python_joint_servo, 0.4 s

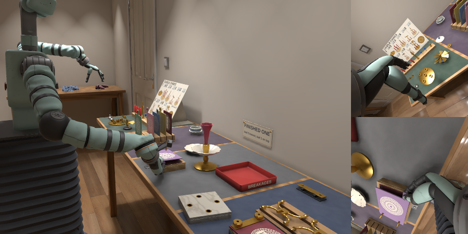R joints 0 62 -8 80 123 -61 119, 433 -448 852, 64 75 -16, -5 -17 -98, 0, tips 12 34 104, 17 44 105, 5 44 105. L joints -67 100 72 123 100 -61 51, 378 413 1105, 0 0 -100, -100 0 0, 81, tips 13 10 103, 18 -89 104, 3 -90 105. Torso joints 296. Base. Camera -22 -1409 1289, 46 86 -23, 88 -47 0
right.servo_j([-0.008, 1.082, -0.133, 1.401, 2.149, -1.072, 2.072])
right.gripper.move(0.000)
right.move_thumb(0.012, 0.034, 0.104)
right.move_index(0.017, 0.044, 0.105)
right.move_middle(0.005, 0.044, 0.105)
left.servo_j([-1.171, 1.743, 1.255, 2.147, 1.742, -1.059, 0.889])
left.gripper.move(0.081)
left.move_thumb(0.013, 0.010, 0.103)
left.move_index(0.018, -0.089, 0.104)
left.move_middle(0.003, -0.090, 0.105)
torso.move(0.296)
base.move(0.000, 0.000, 0.000)

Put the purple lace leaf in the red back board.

right.servo_j([0.028, 1.151, -0.201, 1.426, 2.065, -1.065, 2.192])
right.move_thumb(0.012, 0.033, 0.104)
right.move_index(0.017, 0.046, 0.105)
right.move_middle(0.005, 0.045, 0.105)
left.servo_j([-1.171, 1.744, 1.256, 2.148, 1.742, -1.060, 0.891])
